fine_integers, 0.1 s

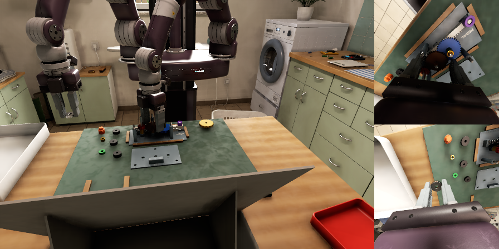R 381 -378 148, 0 1 -100, 0 100 1, 27. L 340 -135 63, 0 -1 -100, 80 60 -1, 67. Base. Camera 1026 -135 444, -86 15 -49, 17 99 1
38139,-37831,14814,-2,31400,161,2670,33978,-13532,6266,14035,28097,-194,6709,0,0,0

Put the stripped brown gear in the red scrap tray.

38125,-37831,14831,-2,31401,167,26,34009,-13552,6078,13989,28116,-197,6709,9,-2,-1
